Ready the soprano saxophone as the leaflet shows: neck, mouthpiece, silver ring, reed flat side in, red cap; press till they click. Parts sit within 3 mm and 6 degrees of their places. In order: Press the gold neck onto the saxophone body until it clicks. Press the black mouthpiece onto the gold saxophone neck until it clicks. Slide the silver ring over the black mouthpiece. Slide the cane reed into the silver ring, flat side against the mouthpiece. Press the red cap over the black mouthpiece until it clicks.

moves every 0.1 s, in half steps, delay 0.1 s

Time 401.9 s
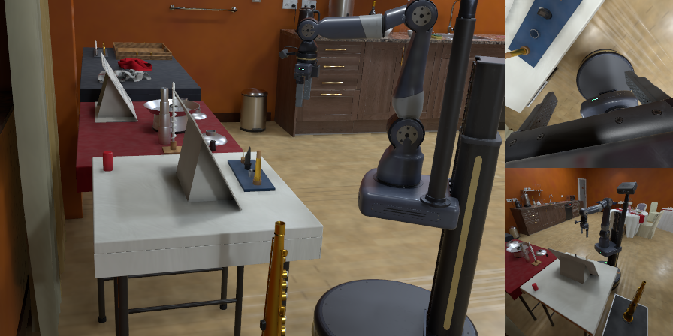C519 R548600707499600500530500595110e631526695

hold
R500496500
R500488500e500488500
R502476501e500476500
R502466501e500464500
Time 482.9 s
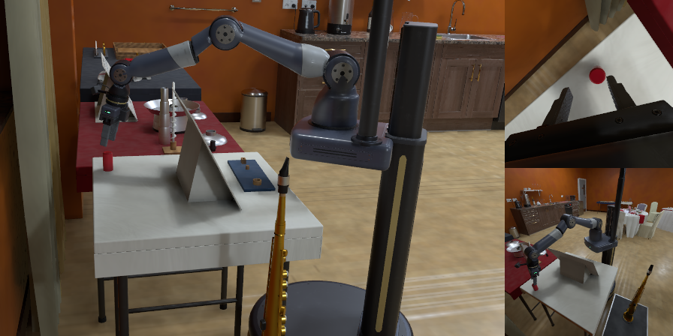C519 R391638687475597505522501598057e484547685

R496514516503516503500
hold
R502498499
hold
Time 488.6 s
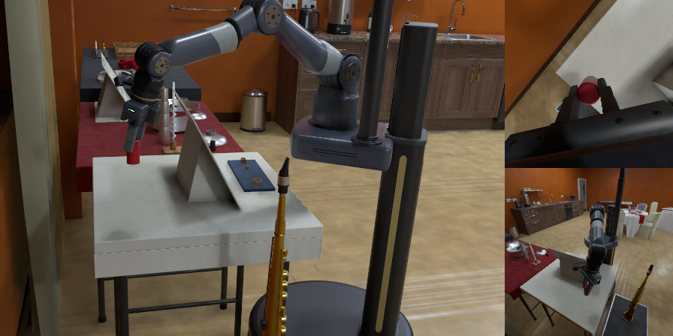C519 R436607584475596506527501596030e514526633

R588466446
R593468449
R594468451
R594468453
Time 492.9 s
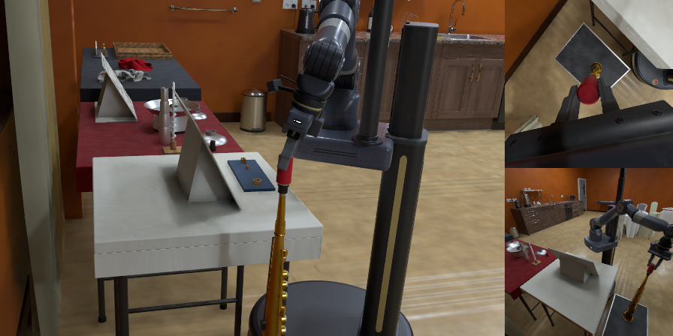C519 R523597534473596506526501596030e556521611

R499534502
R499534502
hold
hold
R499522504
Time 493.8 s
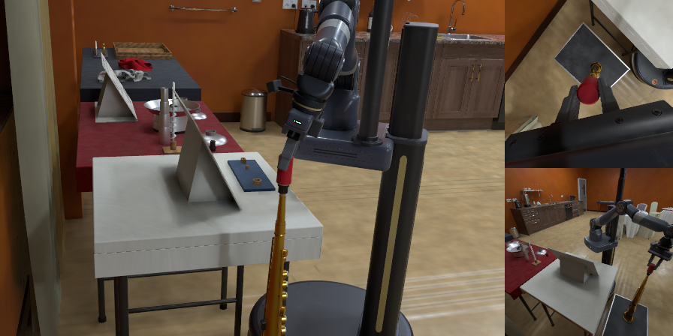C519 R523597534474596507527501596032e556522611

hold
R499494502
hold
hold
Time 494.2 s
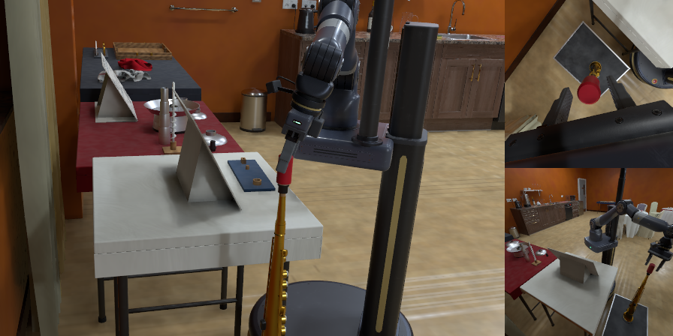C519 R523597534474596506526501596057e556521611

R501494502
R501476502
R502452506
R508436525
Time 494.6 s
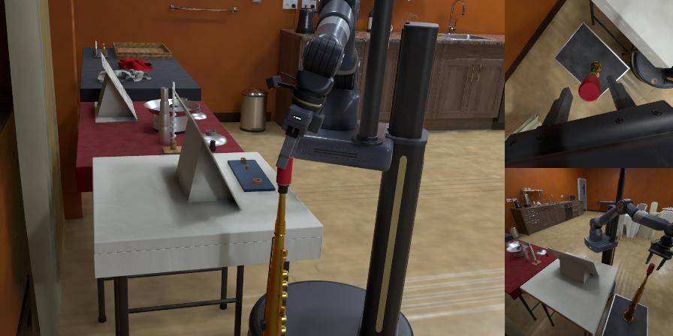C519 R523592534474596506527501596057e557520612

R515432548
R518442568
R521460575
R520476567
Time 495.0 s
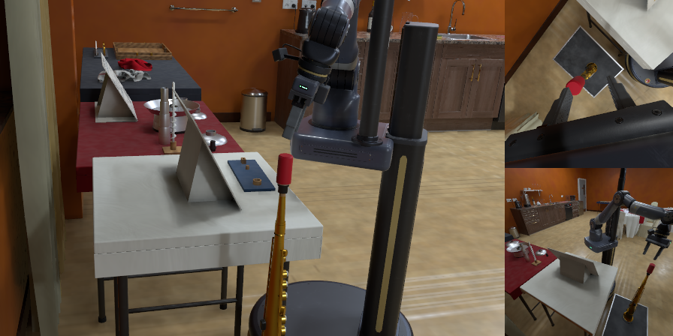C519 R527580547474596506526501596057e560504624

R515486548
R508494525
R503498510
hold
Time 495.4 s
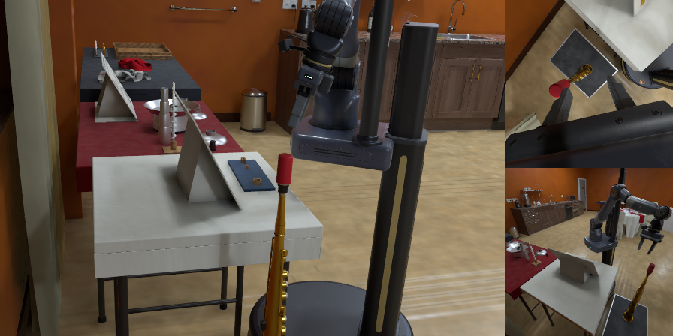C519 R529578553474596506526501596057e561499630

hold
hold
hold
hold
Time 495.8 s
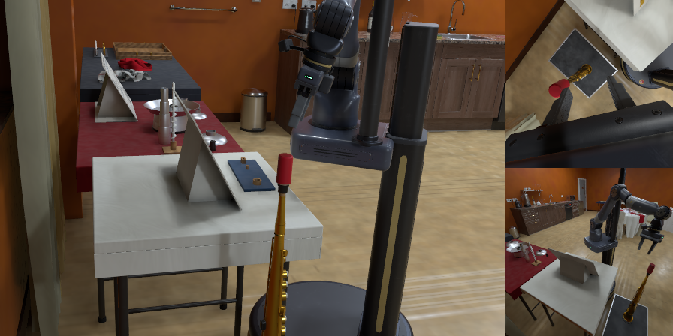C519 R529578553474596506526501596057e561499629

hold
hold
hold
hold
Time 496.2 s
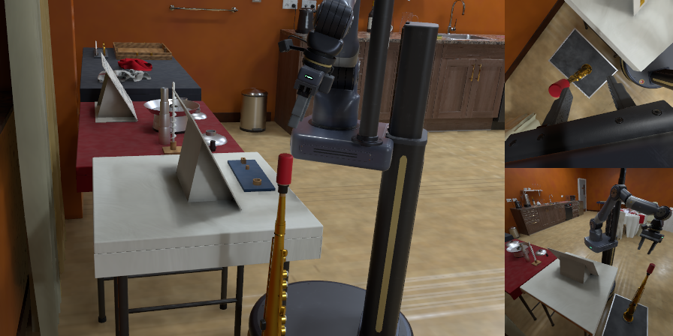C519 R529578553474596506527501596057e561499629

done
